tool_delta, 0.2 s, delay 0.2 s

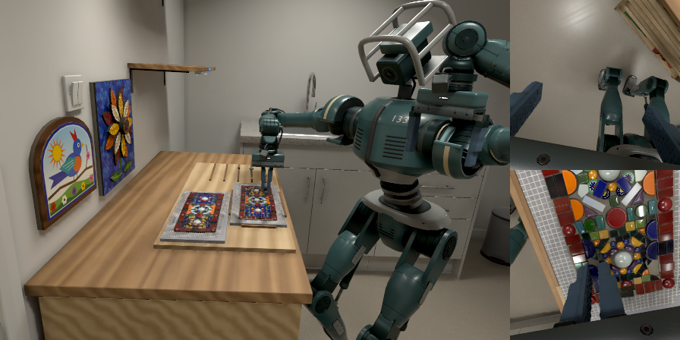R 61 401 1133, 0 100 1, -100 0 -3, 9. L 372 142 647, 0 100 0, -55 0 84, 110. Base. Camera 449, 2 29 96, 100 -5 0

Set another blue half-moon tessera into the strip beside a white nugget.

R501501510500501501491 L500500500 B500500500
